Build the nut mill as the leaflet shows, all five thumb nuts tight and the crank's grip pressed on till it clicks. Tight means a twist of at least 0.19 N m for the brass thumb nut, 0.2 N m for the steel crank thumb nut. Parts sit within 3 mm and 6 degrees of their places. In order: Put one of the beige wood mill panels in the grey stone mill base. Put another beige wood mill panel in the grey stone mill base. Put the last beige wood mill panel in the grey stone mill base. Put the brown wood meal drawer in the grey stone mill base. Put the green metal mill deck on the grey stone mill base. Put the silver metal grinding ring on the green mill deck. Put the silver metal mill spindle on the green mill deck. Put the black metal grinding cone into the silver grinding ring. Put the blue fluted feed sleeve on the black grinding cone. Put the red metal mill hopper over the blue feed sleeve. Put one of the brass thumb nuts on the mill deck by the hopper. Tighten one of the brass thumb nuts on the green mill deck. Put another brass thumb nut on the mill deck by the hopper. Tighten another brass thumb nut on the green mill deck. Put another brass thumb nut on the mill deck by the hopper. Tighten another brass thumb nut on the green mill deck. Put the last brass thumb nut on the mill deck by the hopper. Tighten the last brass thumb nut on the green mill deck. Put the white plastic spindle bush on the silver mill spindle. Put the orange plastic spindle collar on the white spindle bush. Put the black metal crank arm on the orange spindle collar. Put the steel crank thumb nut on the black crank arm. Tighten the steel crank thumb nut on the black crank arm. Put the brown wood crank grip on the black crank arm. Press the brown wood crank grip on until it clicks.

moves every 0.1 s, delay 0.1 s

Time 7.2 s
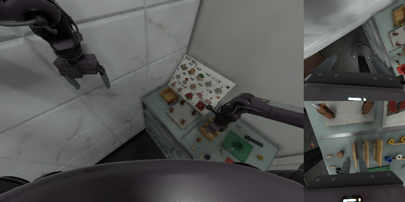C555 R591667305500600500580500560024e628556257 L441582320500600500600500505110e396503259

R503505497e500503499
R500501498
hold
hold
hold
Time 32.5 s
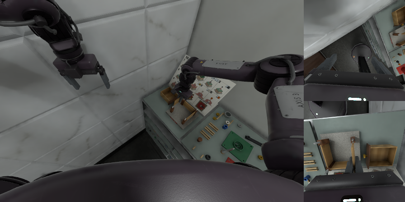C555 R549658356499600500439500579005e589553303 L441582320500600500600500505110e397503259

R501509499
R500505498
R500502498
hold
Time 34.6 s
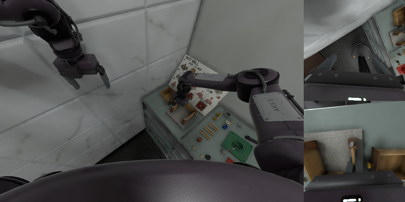C555 R549677356499600499439500579005e584565305 L441582320500600500600500505110e397503259

hold
hold
hold
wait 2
R500487498
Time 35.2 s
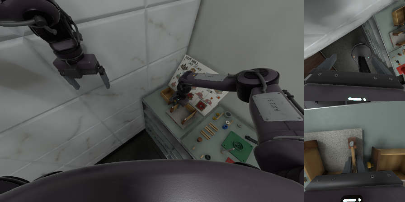C555 R549677356499600499439500579014e583565305 L441582319500600500600500505110e397503259

R500475499
R500465500e506480499
R500462503e502478501
R497474516500502500500
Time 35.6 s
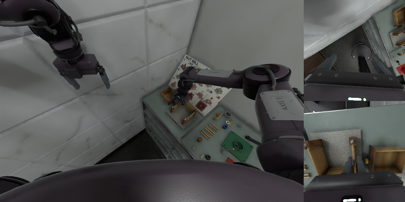C555 R549668356499600500438500579014e586559304 L441582319500600500600500505110e397503259

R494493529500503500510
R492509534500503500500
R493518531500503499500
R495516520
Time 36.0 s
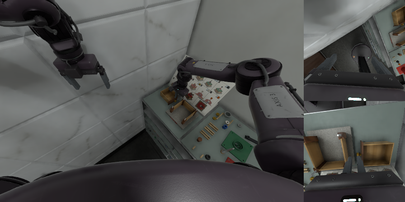C555 R547664368499600500441500581014e576559308 L441582320500600500600500505110e397503259

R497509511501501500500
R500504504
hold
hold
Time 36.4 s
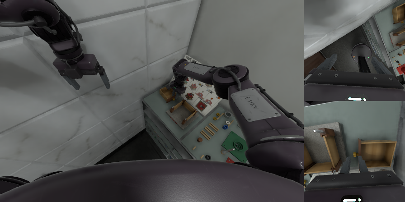C555 R546669374500600500443500582024e565565309 L441583319500600500600500505110e397503258

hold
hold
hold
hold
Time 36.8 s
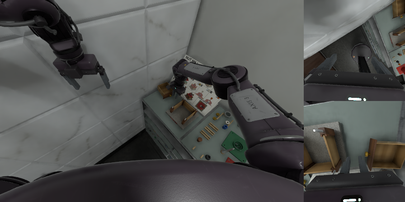C555 R546669374500600500443500582024e565565309 L441582319500600500600500505110e397503259

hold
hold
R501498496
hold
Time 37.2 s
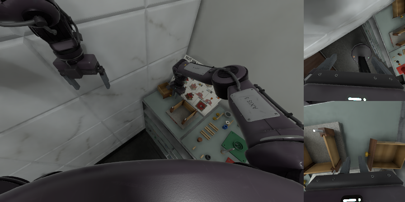C555 R546669374500600500443500582024e565565309 L441582319500600500600500505110e397503259

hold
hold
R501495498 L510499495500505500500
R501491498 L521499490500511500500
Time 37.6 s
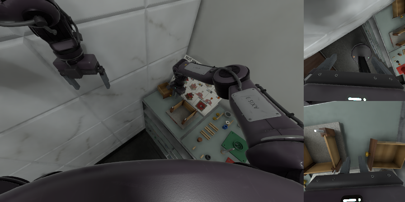C555 R546669374500600500443500582024e566565309 L441582319500600500600500505110e397503259

R501492497 L532499486500517500500
R501496497 L538500483500520500500
L533500485500517500500e515492508
L522499490500512500500
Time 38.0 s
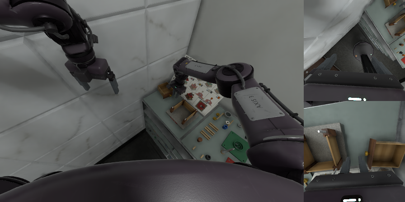C555 R546666374500600500443500582024e567563309 L454582315500600500598500481110e401501261

L510499495
hold
hold
hold
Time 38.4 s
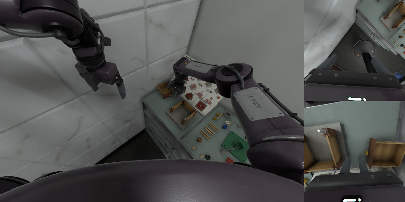C555 R546667374500600500443500582024e566563309 L459583312500600500596500471110e403499262

hold
hold
L502499498500501500500
L501499497
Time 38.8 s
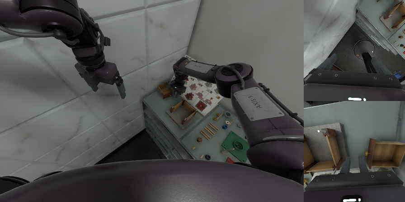C555 R546667374500600500443500582024e567563309 L459583312500600500596500471110e403499262

hold
L500499498
hold
hold
B503500503
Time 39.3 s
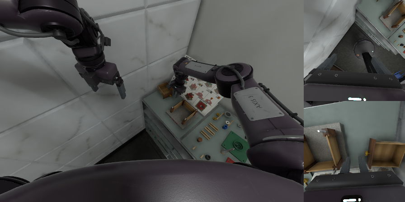C555 R546667374500600500443500582024e567563309 L459582312500600500596500470110e403499262

B511498511
B522497521
B528497527
B528497526
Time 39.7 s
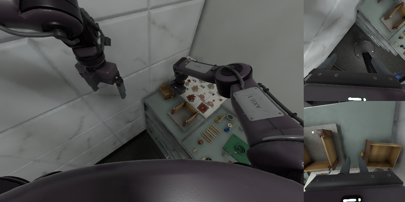C555 R545666375499600500443499582024e566564311 L459582313500600500596500470110e403499265

R500501500500500499500 B521497519
hold
hold
R502493490
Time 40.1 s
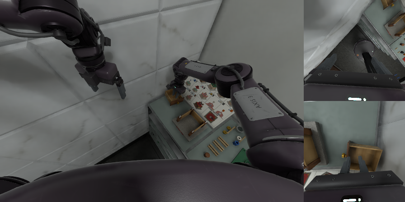C555 R546668372500600499443501582024e567563305 L460583311500600499596500470110e403499258

hold
hold
hold
hold
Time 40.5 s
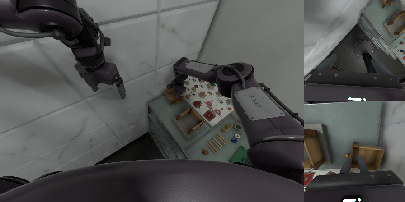C555 R546666375500600501443500582024e566564311 L459582312500600500596500470110e403499264

hold
hold
hold
R507501493500508500500
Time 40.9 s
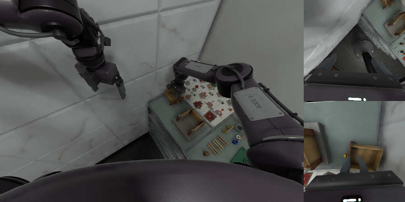C555 R546667373500600500443500582024e567563308 L460582312500600499596500470110e403499261

R512505492500515500500
R512506492500515500500
R509504494500511500500
R505502495500506500500
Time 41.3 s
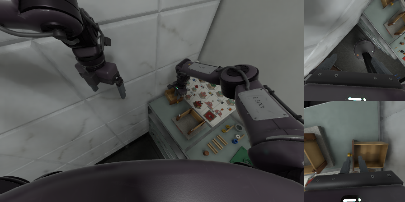C555 R549668372500600500457500590024e571564308 L459582312500600500596500470110e403499262

R502499496
hold
R500499498
hold
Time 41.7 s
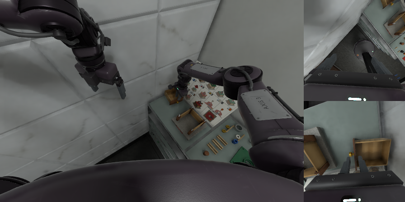C555 R551669371500600500462500593024e573565308 L459582312500600500596500470110e403499262

L500500500
hold
hold
hold
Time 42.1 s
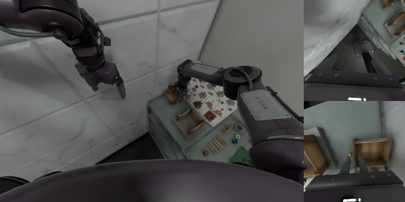C555 R551669371500600500462500593024e573565307 L459583312500600500596500470110e403499262

R500499499
hold
hold
hold
R500508499
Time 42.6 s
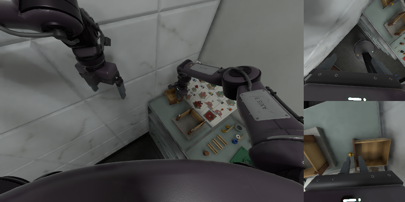C555 R551669371500600500462500593024e572565308 L459582312500600500596500470110e403499262

R500516500
R500517499
R499512499
R500506498
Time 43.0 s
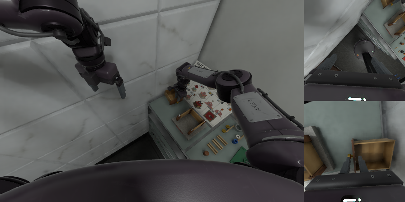C555 R551675372500600500462500593024e568569308 L459582312500600500596500470110e403499262

hold
R501499498
R501499498500500501476
hold
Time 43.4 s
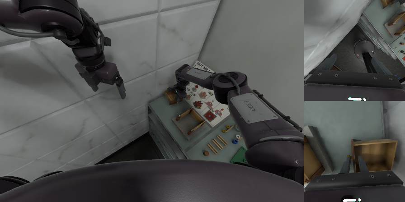C555 R551677372500600500462500593024e567571308 L459582312500600500596500470110e403499262

hold
hold
hold
hold
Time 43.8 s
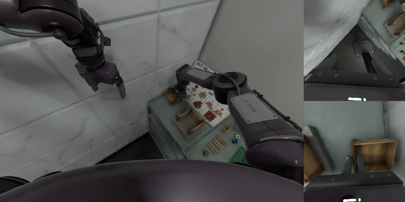C555 R551677372499600500462500593008e567571307 L459582312500600500596500470110e403499262

hold
hold
R500488496
R500476494500503500500
R501466484501511500500
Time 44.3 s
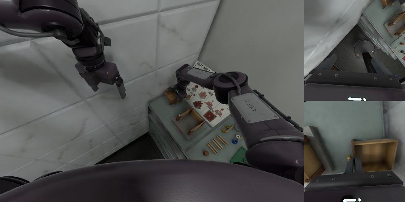C555 R551675371500600500462500593005e569569307 L459583312500600500596500470110e403499262

R501461470500519500500
R501459460500525500500e546477485 L501499497
R500461455500529501500
R500463452500532501500e538485481
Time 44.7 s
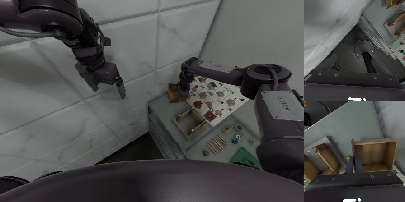C555 R551659361500600501487499599005e588559303 L459583312500600500596500470110e403499262

R500465452499533501500e530478481 Le502501503
R499471451499533501500e524474483 Le501501503
R499479449499534500500e520480483
R500490447499536500500e521494481
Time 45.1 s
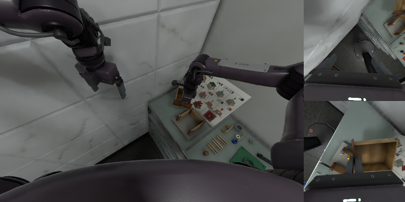C555 R551645341499600502535499594005e603550294 L459582312500600500596500470110e403499262

R500499448499536501500e520505481
R500505454499530501500e515508485
R499507465499524501500e510505490
R499510479499514500500e503506497
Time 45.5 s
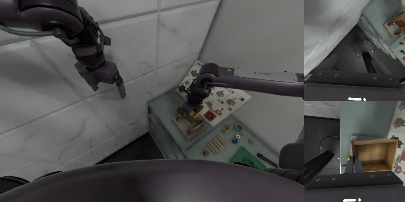C555 R551643320499600501577500564005e612550286 L459582312500600500596500470110e403499262

R500511492500505500500
R499507498
R499502499
hold
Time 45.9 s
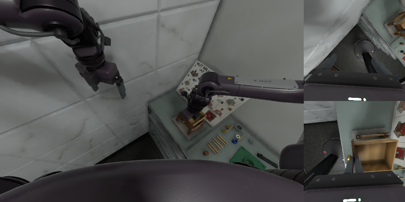C555 R551647315499600501584501554005e613552284 L459582312500600500596500470110e403499263

R500499498
hold
hold
hold
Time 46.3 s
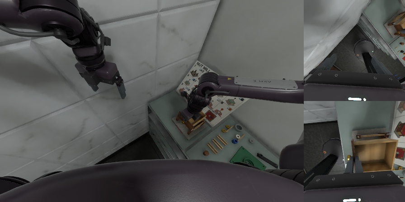C555 R551647314499600501584501554005e613552284 L459582312500600500596500470110e403499263

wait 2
R499499499
R499499500
hold
R499499499
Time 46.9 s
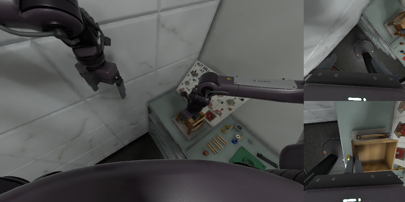C555 R551648315499600501584501554005e613552285 L459582312500600500596500470110e403499263

hold
hold
R499509499
R499519499501501499500
R500519499
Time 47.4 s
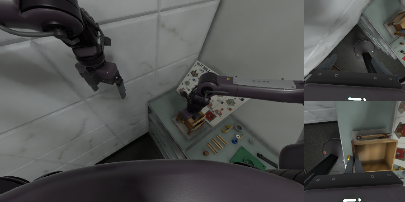C555 R550649315499600501584501554005e613553285 L459582312500600500596500470110e403499263

R500513499
R500509499
R499506499
hold
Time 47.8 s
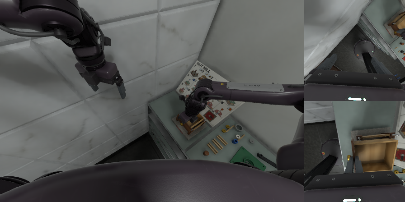C555 R550656315499600501585500553005e612556286 L459582312500600500596500470110e403499262

hold
hold
R500510499
R500521499
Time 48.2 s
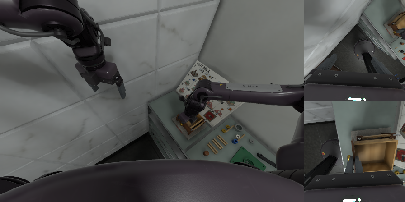C555 R550658315499600502585500553005e611556287 L459582312500600500596500470110e403499262

R500526498e491510507
R500526499
R501519500
R502510500
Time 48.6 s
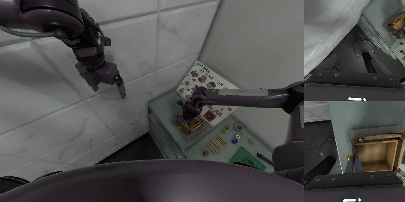C555 R550670315500600501585500553005e609561288 L459583312500600500596500470110e403499262

R504503502
R505501503500500500510
R504500502500500500509
hold
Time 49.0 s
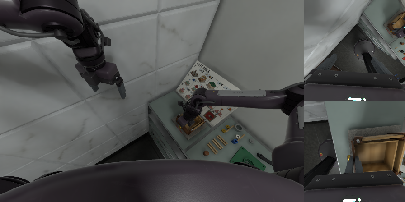C555 R552671316500600501585500553005e609562289 L459583312500600500596500470110e403499263

hold
hold
hold
hold
hold
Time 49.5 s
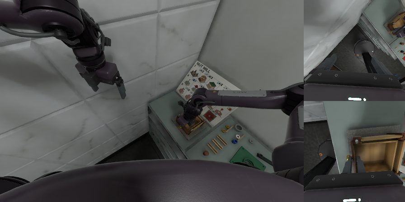C555 R552671316500600501585500553014e609562288 L459583312500600500596500470110e403499262

hold
hold
R500490499
R500479499
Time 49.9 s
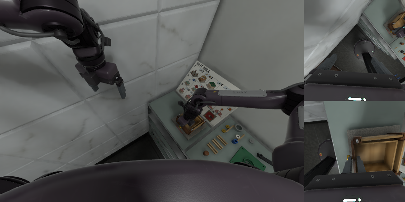C555 R552671316500600501585500553014e609562288 L459583312500600500596500470110e403499263

R500469499
R500464498
R500469498499500499500e503485499
R500480498
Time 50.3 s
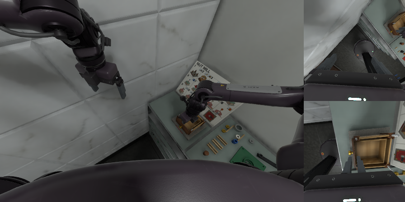C555 R553658316499600501585500553014e612557286 L459583312500600500596500470110e403499263

R499490499
hold
hold
hold
